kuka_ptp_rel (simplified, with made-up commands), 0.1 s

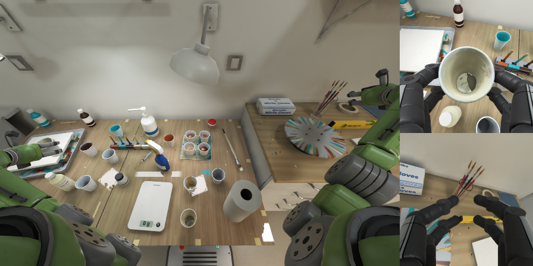R joints 50 37 64 20 46 -78 55, 625 -701 423, 79 -36 -50, -10 -88 47, 22, tips 18 -19 146, 18 19 146, -18 19 146, -18 -19 146. L joints 65 2 74 40 63 -97 76, 460 678 255, 71 23 -67, 27 -96 -4, 46, tips 19 31 146, 18 -31 147, -18 -29 146, -18 29 147. Torso joints 653. Base. Head 0 48. Camera 111 0 748, 67 0 -74, 0 -100 0

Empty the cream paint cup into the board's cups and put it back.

R: GRIP(21.5)
L: PTP_REL {A1 1.10, A2 0.62, A3 -0.69, A4 -0.56, A5 -1.34, A6 1.09, A7 0.96}
L: GRIP(31.4)
